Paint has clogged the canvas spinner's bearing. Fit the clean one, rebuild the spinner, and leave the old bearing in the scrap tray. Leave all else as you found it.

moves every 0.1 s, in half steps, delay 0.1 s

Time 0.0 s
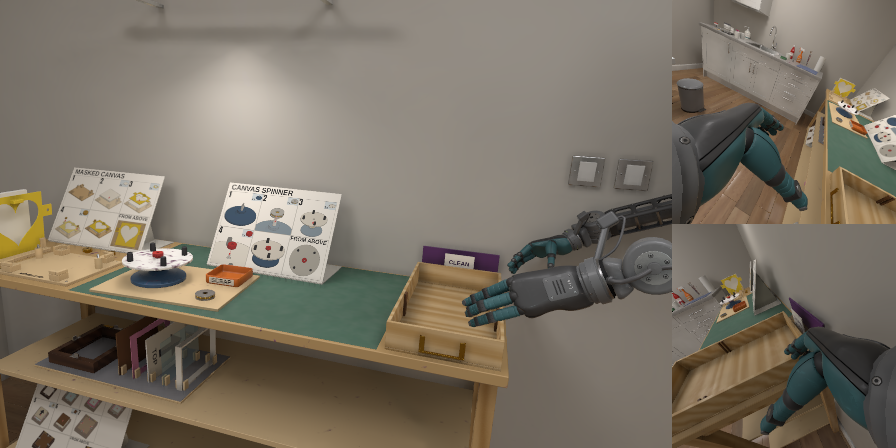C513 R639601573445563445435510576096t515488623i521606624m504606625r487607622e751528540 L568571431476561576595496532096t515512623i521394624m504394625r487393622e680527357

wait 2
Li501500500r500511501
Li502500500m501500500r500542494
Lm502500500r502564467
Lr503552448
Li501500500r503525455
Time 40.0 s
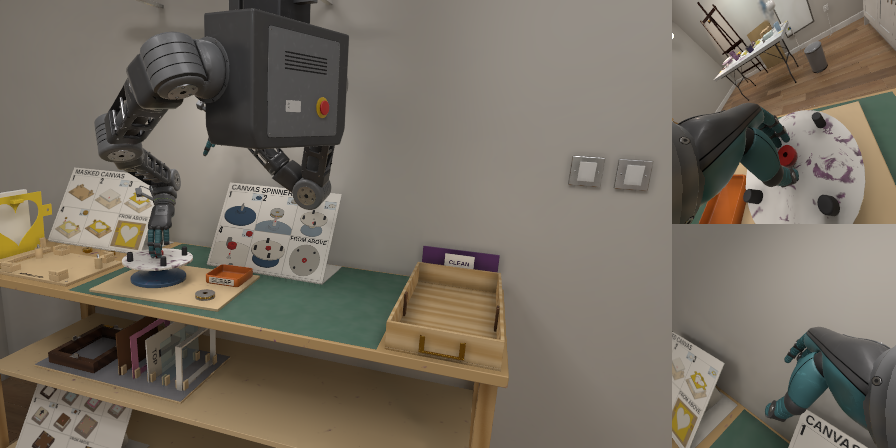C513 R391533659454585526506474596048t515503624i515590625m506544574r490540566e481559614 L368607593500600500481500598044t515483625i524424625m506424625r490460566e367520539

Lt500496500i500504500m500504500
L500500500500498500500t500493500i500506500m500506500
L502500500500496500500t501484497i499508499m500507498r500500498
L502500500500496500500t500495500i500505500m500505500r500501500
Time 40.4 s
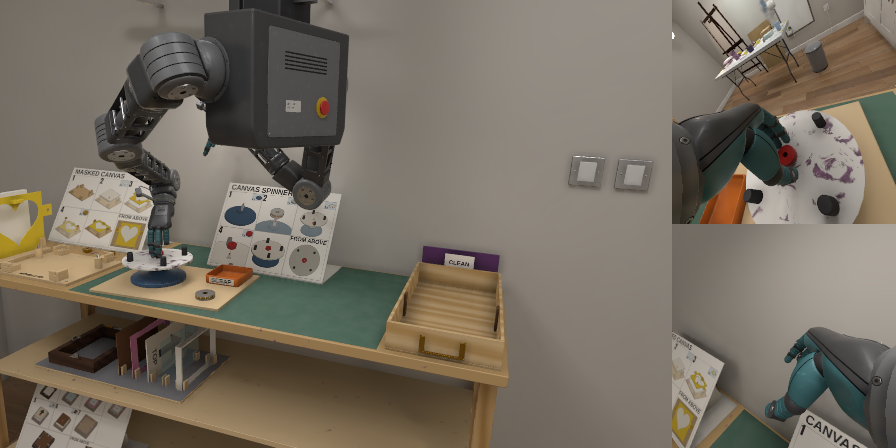C513 R391533659454585526506474596048t515503624i515590625m506544574r490540566e481559614 L368607593500600500480500598037t515480625i524427625m506427625r490460566e367520539

L500500500500496500500t500497500i500505500m500504500
L500500498500496500500t499503501m500503501r500500501
L500500500500494500500t500495498m500502499
L500500500500482500500t502478493i499509497m500509496r500499498
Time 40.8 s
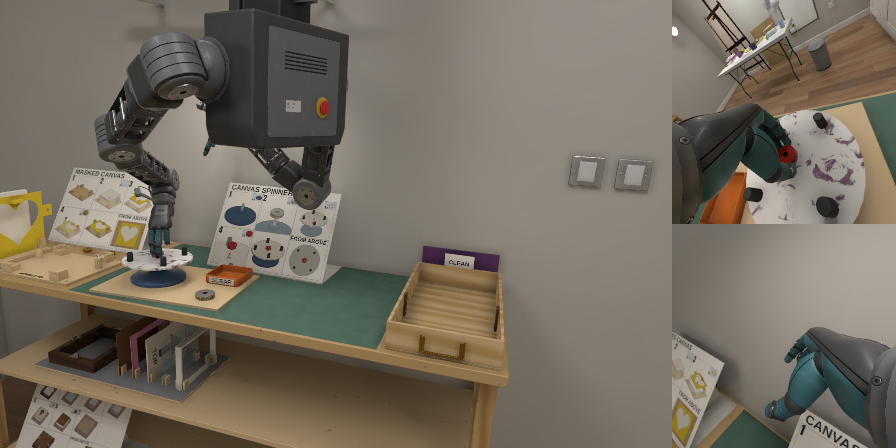C513 R391533659454585526506474596048t515503624i515590625m506544574r490540566e481559614 L368607592500600500477500597027t515475625i524433625m506433625r490460566e367521539

L500500500500464500500t504467487i498514495m500513494r500500497
L500500498500440500500t504471489r500500497
L500500498500418500500t504470488i498514495r500500497
L500500498500402500500t504471489r500500497
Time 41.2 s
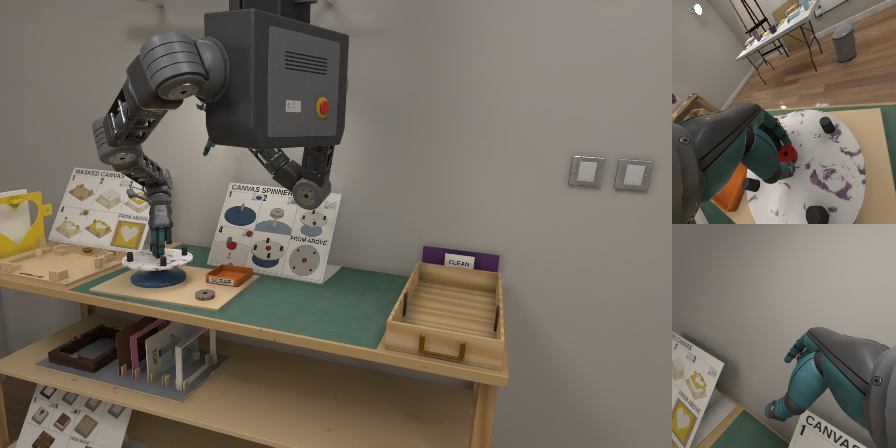C513 R391533659454585526506474596048t515503624i515590625m506544574r490540566e481559614 L368607593500600500453500588022t514472623i524434625m506435624r490460563e367522537

L500500498502394500500t504473490i498513496m499511496r500500497e461520426
L500500498502390500500t504476492i498511497m499509497r500500497
L502500498500388500500t504479493i498510497m500508497r500499497
L502500500502386500500t504482495i498509498m500507498e467524388
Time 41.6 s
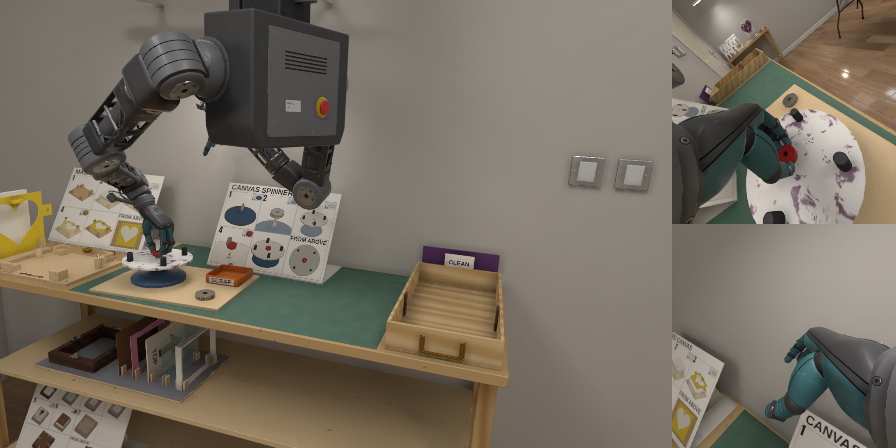C513 R390533659454585526506474596048t515503624i515590625m506544574r490540566e481559614 L368607593499600500405499532022t514472623i524434625m506435624r490460560e360527523

L502500500502386500500t504483495i499508498m500506498r500499498
L502500500502390498500t503484495m500505498r500499498
L502500500502392498500t502485496i499508498
L502500500504400499500t502484495r500499499
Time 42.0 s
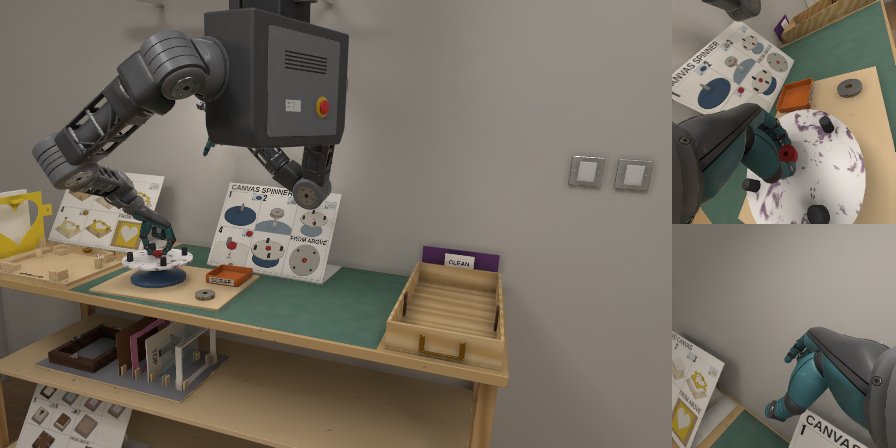C513 R391533659454585526506474596048t515503624i515590625m506544574r490540566e481559614 L368607592500600499418499443023t516472624i524433625m506434624r490458557e355532495

L502500500502412502500t502480494i498510497m500507498
L502500502502418500500t503479493m500508497
L504500501502420500500t503476492i498513496m500511497e527530454
L504500501502422500500
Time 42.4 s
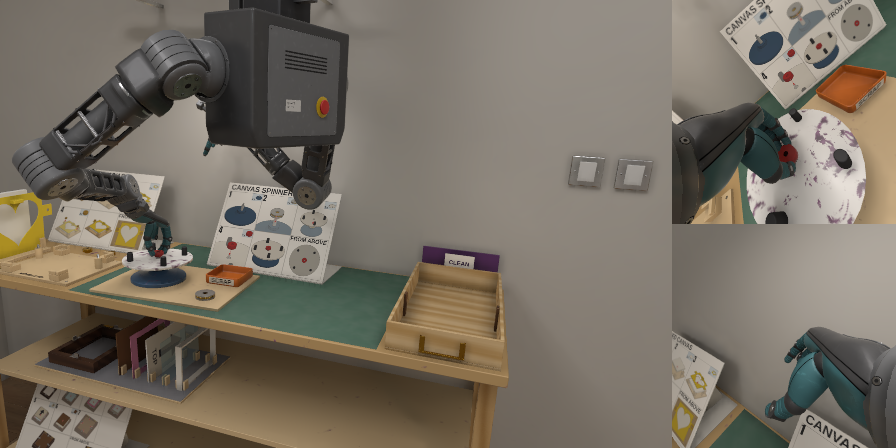C513 R391533659454585526506474596048t515503624i515590625m506544574r490540566e481559614 L368607592500600499462499407023t515472624i523434625m506435624r490457556e356533485

L505500503502418500500
L503500504502408502500t504476492m499510496
L503500504500398502500t504478493i499510497m499508497
L503500504500392502500t504480494m500507497
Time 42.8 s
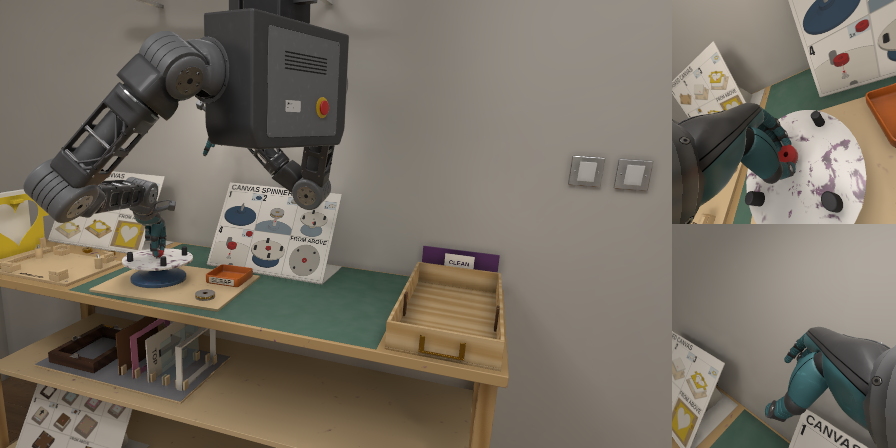C513 R390533659454585526506474596048t515503624i515590625m506544574r490540566e481559614 L368607592500600499523499403023t515472624i523434625m506435625r490457556e367544479

L501500504502388502500t503481495i499509498m500506498
L500500502502388502500t503482495i499508498m500505498e595548566
L500500502500388500500t503482495
L500500502498388500500t504483496i499507498
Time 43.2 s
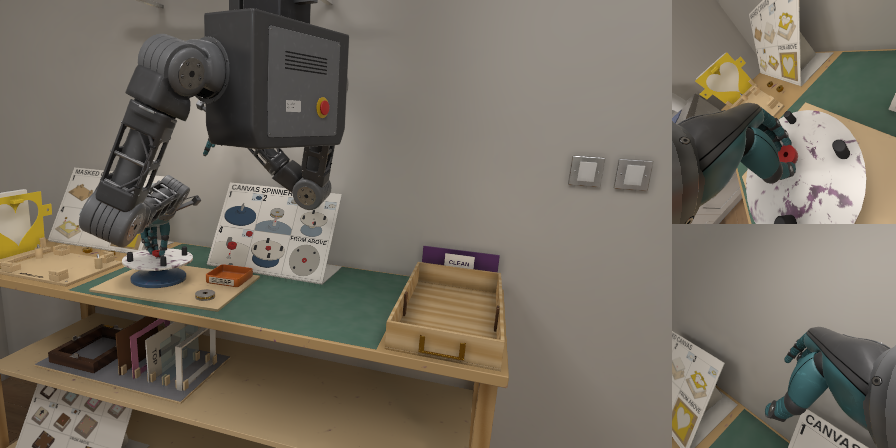C513 R391533659454585526506474596048t515503624i515590625m506544574r490540566e481559614 L369607592501600501586500449023t515473624i524434625m506435624r490457556e388557488

L500500502498390502500t504484496m500504499e572506606
L500500502498398502500t504483496m500505499e534490599
L500500502498414500500e496478582
L498500502498448500500
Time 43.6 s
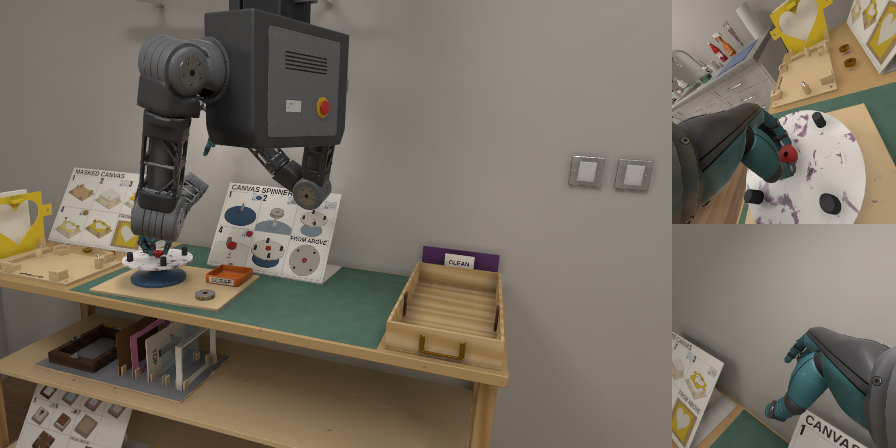C513 R391533659454585526506474596048t515503624i515590625m506544574r490540566e481559614 L369607593500600501597500526023t515473624i524434625m506435625r490457556e402559507

Lt503485496m500505498
hold
Lt504486496
Lt503489498i499505499m500503499
Lt501496500i500502500m500501500e485498499
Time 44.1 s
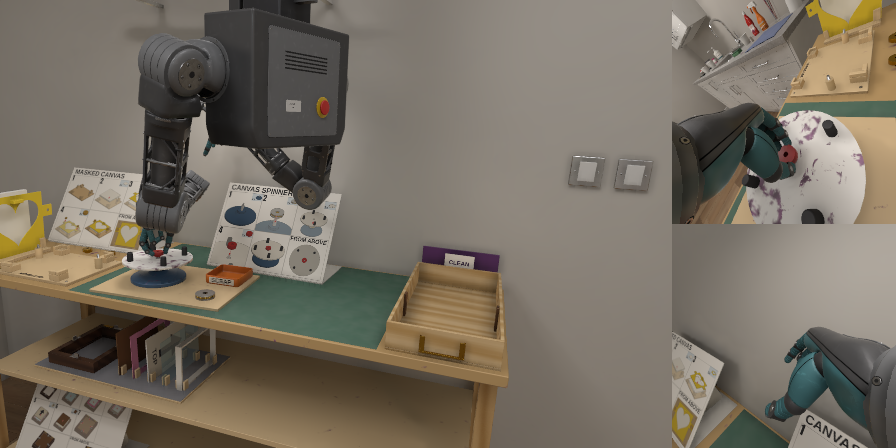C513 R391533659454585526506474596048t515503624i515590625m506544574r490540566e481559614 L369607593500600500588500548023t515473624i524434625m506435625r490457556e401557514

L498500502500504500500t500501500i500499500m500499500
L496500503500506500500t500503500i500497500m500497500e481496496
L498502502500508498500t500504500i500495500m500495500e478496494
L498500502498522498500t501509500i500491500m500490500r500502504e476498482
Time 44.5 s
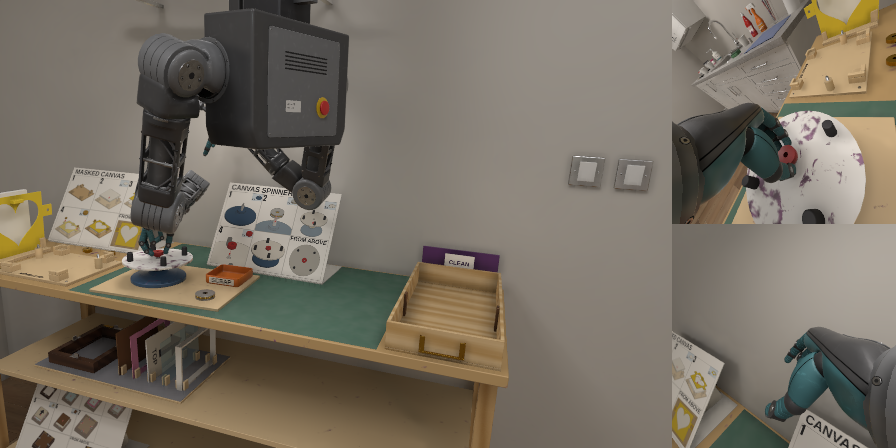C513 R391533659454585526506474596048t515503624i515590625m506544574r490540566e481559614 L369607593499600501589500546027t514475625i524432625m506433625r490457556e398557513

L500500500498542500500i500493500m500492500r500501505
L502500498500566500500t500505500i500496500m500495500r500500506
L502500498500586500500t500501500r500501506
L500500500500600500500r500501505
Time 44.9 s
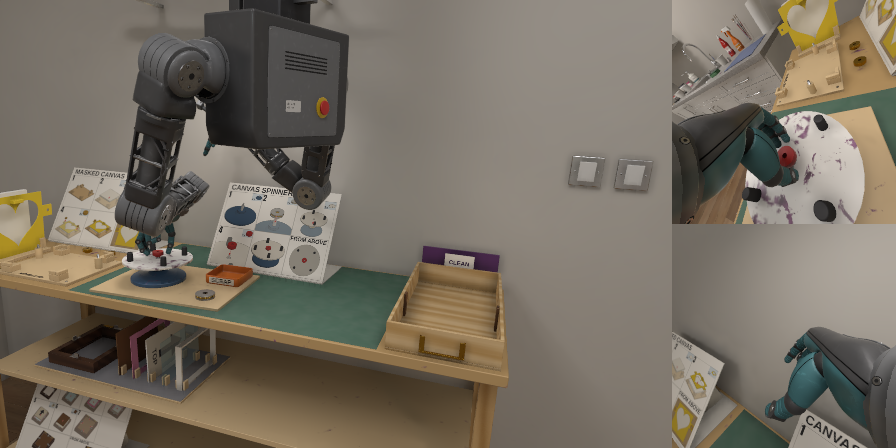C513 R391533659454585526506474596048t515503624i515590625m506544574r490540566e481559614 L368607593500600500598500518044t515483625i524424625m506424625r490459561e392557506

L498500500500608500500
L500500500500612500500
L502500500500612498500
L500498500500612498500e414438448
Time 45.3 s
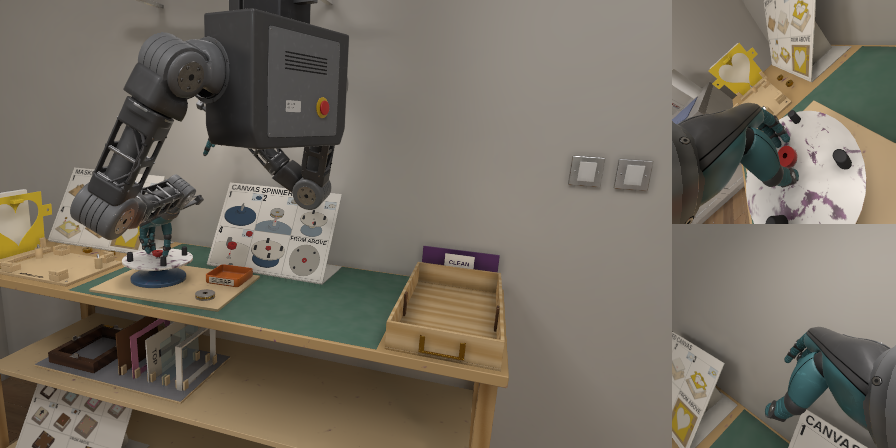C513 R391533659454585526506474596048t515503624i515590625m506544574r490540566e481559614 L368607593499600499583500444044t515483625i524424625m506424625r490460565e378552488

L498498500502610498500
L498498500502600498500
L500498500502590498500
L498498500500582498500
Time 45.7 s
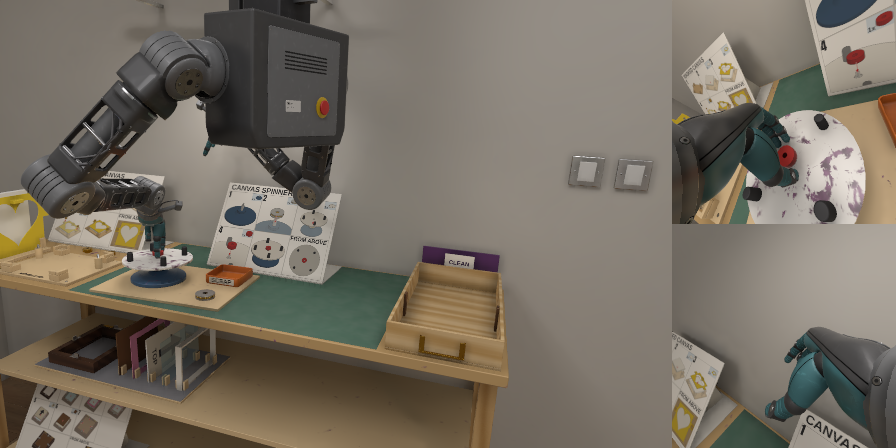C513 R390533659454585526506474596048t515503624i515590625m506544574r490540566e481559614 L369607593499600499518499402044t515483625i524424625m506424625r490460566e361539481

L496498501500574498500
L496498501500570500500
L498500502500572500500
L498500502500576498500
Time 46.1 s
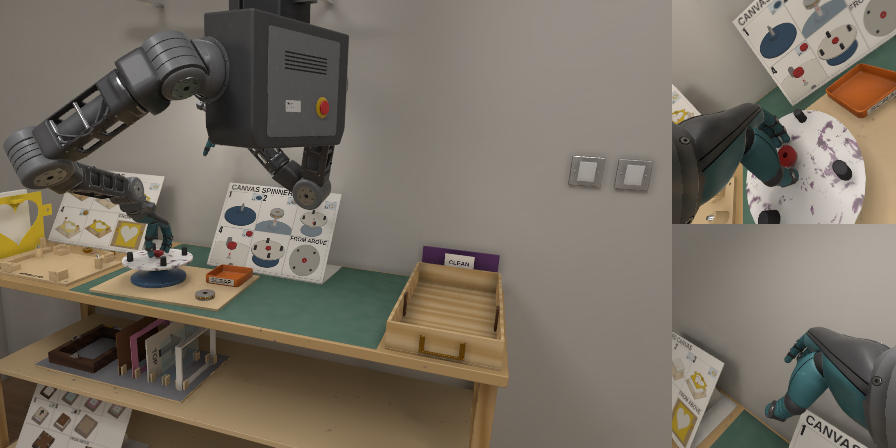C513 R391533659454585526506474596048t515503624i515590625m506544574r490540566e481559614 L368607592499600500462499407044t515483625i524424625m506424625r490460566e351527487

L500498502500580498500
L500498502500588498500
L500500502500600500500
L500500502500608500500e520488606
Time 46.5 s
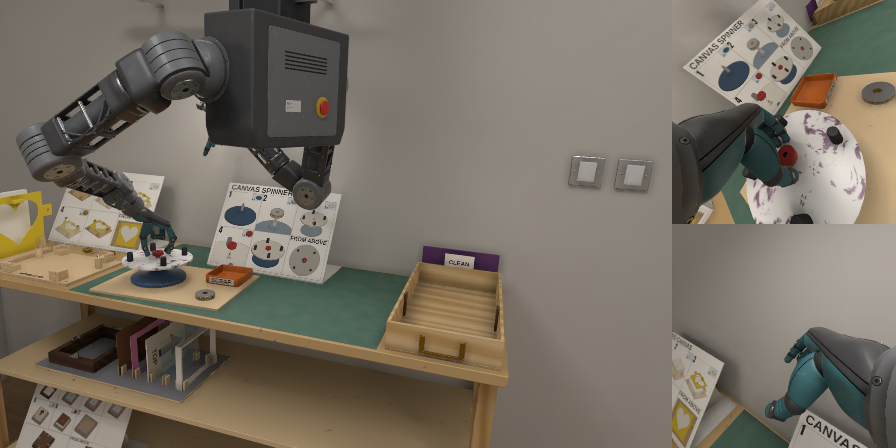C513 R391533659454585526506474596048t515503624i515590625m506544574r490540566e481559614 L368607592500600500412500452044t515483625i524424625m506424625r490460566e352526504

L500498500498612500500
L500498500498614502500
L500500500498612502500
L500500500498612502500e544478595
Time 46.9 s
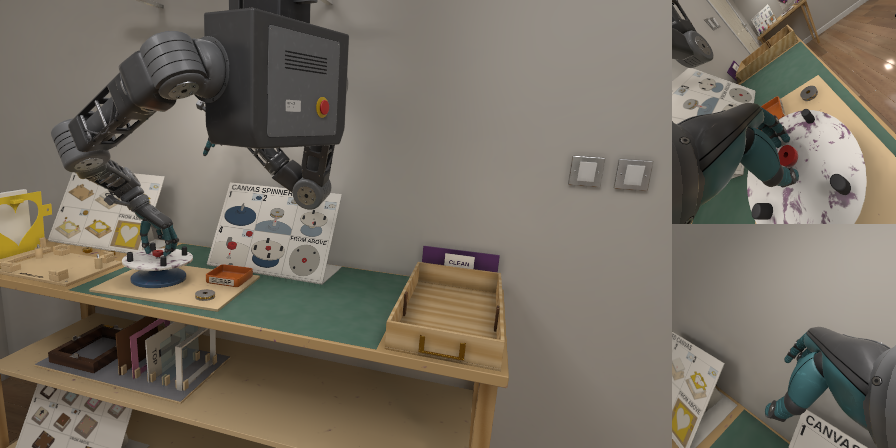C513 R391533659454585526506474596048t515503624i515590625m506544574r490540566e481559614 L368607593500600501405500532044t515483625i524424625m506424625r490460566e359523526

L498500500498612502500
L498500500498608502500e540492555
L498500500498598502500
L498502500499574504500e517506513
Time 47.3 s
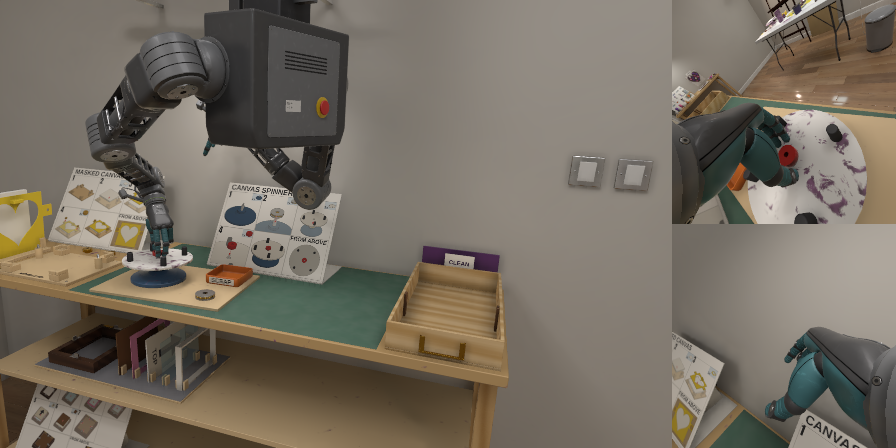C513 R391533659454585526506474596048t515503624i515590625m506544574r490540566e481559614 L368607593501600501449500586044t515483625i524424625m506424625r490460566e365520537

L498500500499536504500
hold
hold
L500500500500500500500
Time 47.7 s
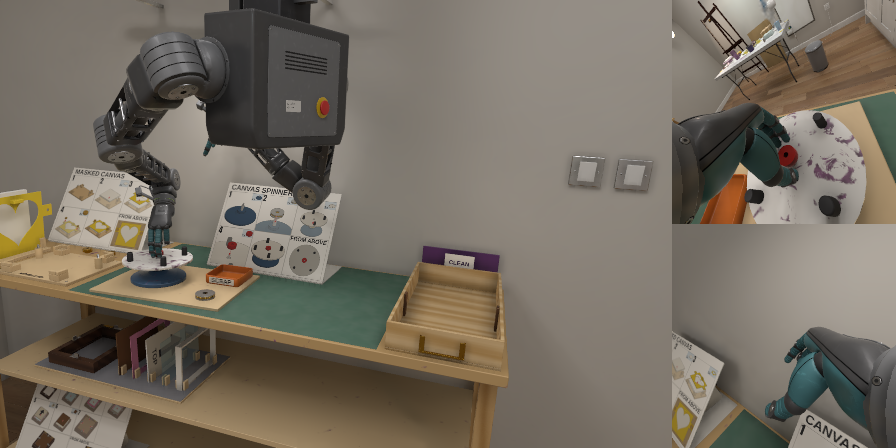C513 R391533659454585526506474596048t515503624i515590625m506544574r490540566e481559614 L368606593500600500480500598044t515483625i524424625m506424625r490460566e367521539

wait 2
Lt500489500i500511500m501510500
L500502500500498500500t500493499i499503500m500502500
L498502500500496500500t501479495i499510498m500509498r500500498
L500500500500494500500t500496500i500505500m500505500r500500501
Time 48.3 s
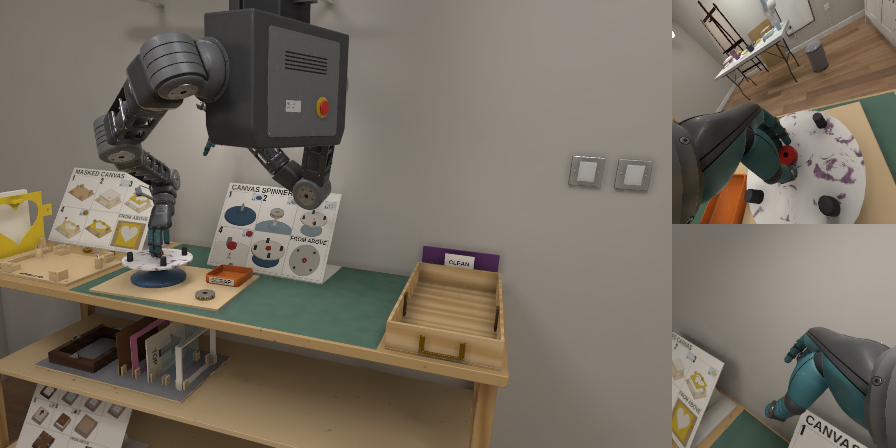C513 R391533659454585526506474596048t515503624i515590625m506544574r490540566e481559614 L368607593500600500480500598031t515476625i524431626m506430625r490460566e367521539

L500500500t500504501i500504500m500504501
L500500500500492500500t501495499m500501500r500500501
L500500500500478500500t503476492i498509497m500508496r500500498
L500500502500460500500t504463485i498517494m499515493r500500497
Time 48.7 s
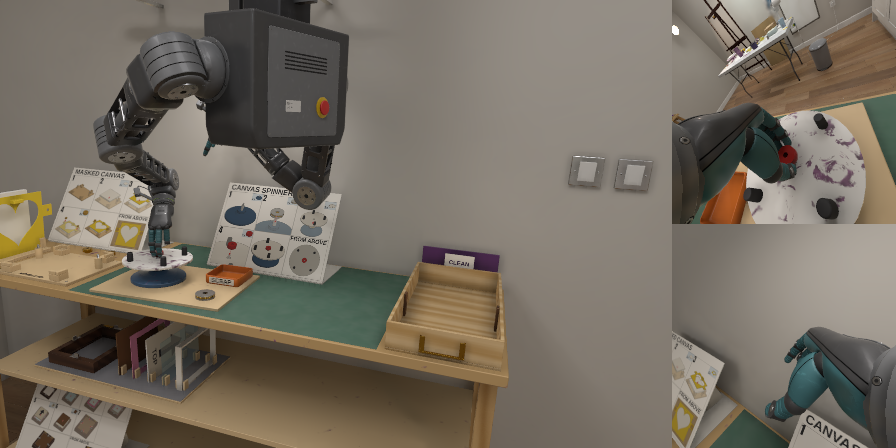C513 R391533659454585526506474596048t515503624i515590625m506544574r490540566e481559614 L368607593500600500473500596026t515473624i524433626m506432625r490460566e367522538

L500500500500436500500t504469487i498516494m499514494r500500497
L500500498502414500500t504469488i498518494m499515495r500500497
L502500498502400500500t504472489i497517494m500513495r500500497
L502500498500392500500t504475491i497515495m500512496r500500497e461520426
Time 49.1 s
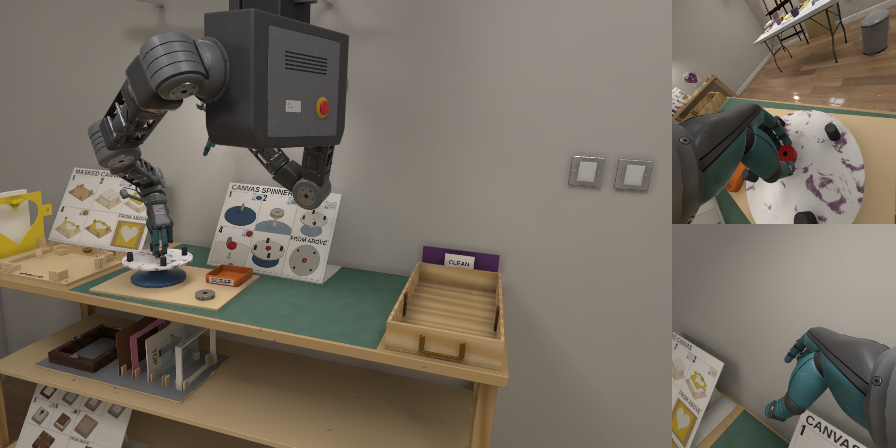C513 R391533659454585526506474596048t515503624i515590625m506544574r490540566e481559614 L368607593500600500436500577022t514471624i524433625m505434624r490459563e366524534

L502500500500390500500t503478493i498512497m501509497r500500497
L502500500502390500500t503481494i498510497m500507497
L502500500502390500500t503484495i499509498m500506498r500499497
L502500500502388498500t503485496i498508498m500505498e481522387
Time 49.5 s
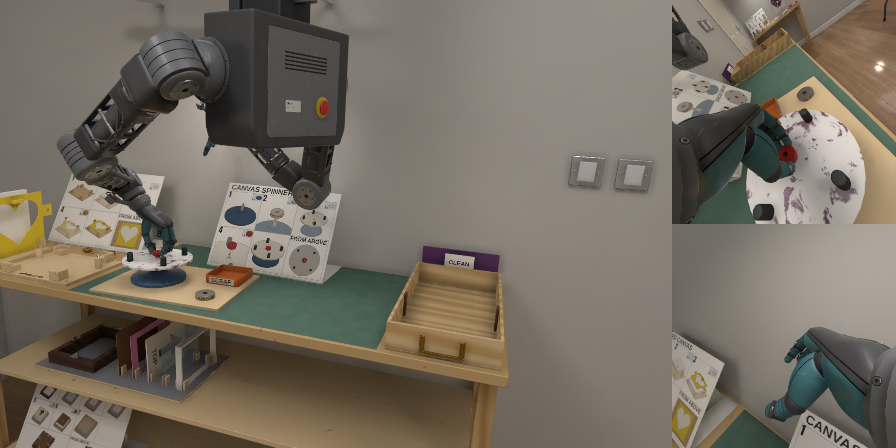C513 R390533659454585526506474596048t515503624i515590625m506544574r490540566e481559614 L368607593499600500400499507023t514472624i524434625m506434624r490459559e358529516

L500500500502390500500t502487497m500505499
L502500500502394500500t502485496i498509498r500499499
L502500502502404500500t502484495m500506498e510520416
L500500502502414500500r500499499
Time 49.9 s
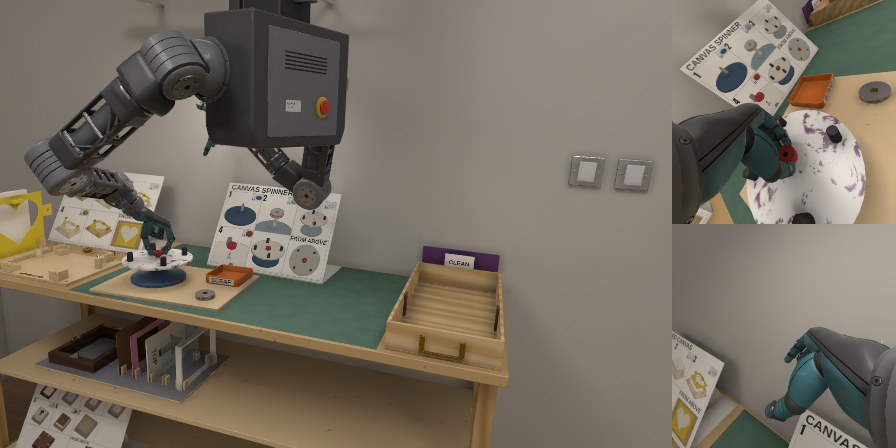C513 R391533659454585526506474596048t515503624i515590625m506544574r490540566e481559614 L368607592499600499433499426023t514472624i524433625m506434625r490458557e356534490

L500500502502420500500t503485496m500505498
L502500502502420500500
L502500502502418500500t503484495i499509497
L502500502502414500500
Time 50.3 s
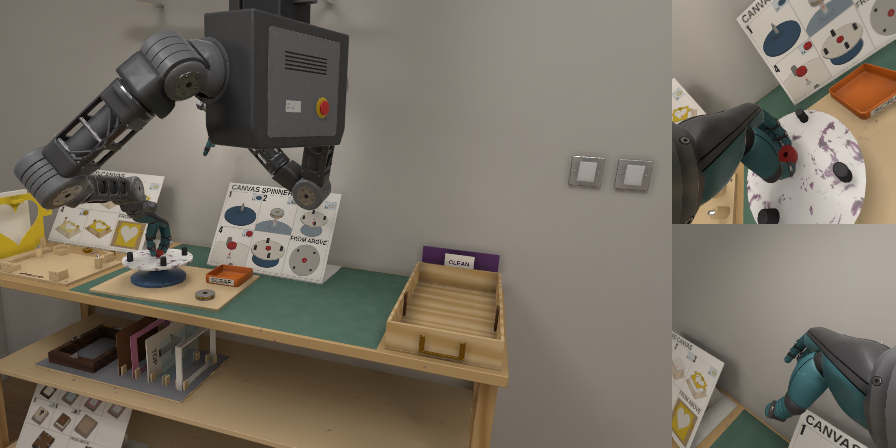C513 R391533659454585526506474596048t515503624i515590625m506544574r490540566e481559614 L368607592500600500479499402023t514472624i524434625m506434625r490457556e360538482

L500500502500404500500
L500500502500394500500t504481495i498509497m500506498
L500500502500390500500t504480494i498511497m500507498
L498500502500388500500t504479494
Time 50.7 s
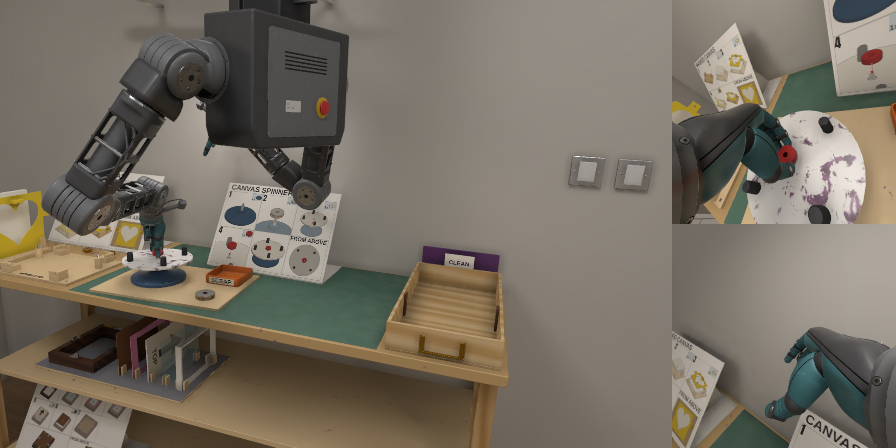C513 R391533659454585526506474596048t515503624i515590625m506544574r490540566e481559614 L369607593500600500547500411023t514472624i524434625m506434625r490457556e376550480

L498500502500386502500
L498500502498386502500e588526590
L498500502498388500500t504481494i499509497m500506498
L500500502498392500500t504482495m500505498e554498603
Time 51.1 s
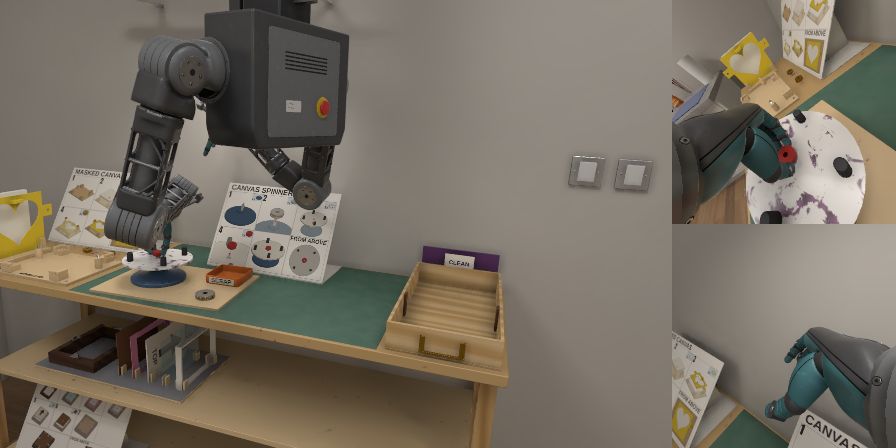C513 R391533659454585526506474596048t515503624i515590625m506544574r490540566e481559614 L369607593500600501599500484023t514473624i524435625m506435625r490457556e401560499

L500500502498402500500t505483495i499508498e511484594
L500500502498424500500e482478573
L500500500498460498500
L500500500498488498500
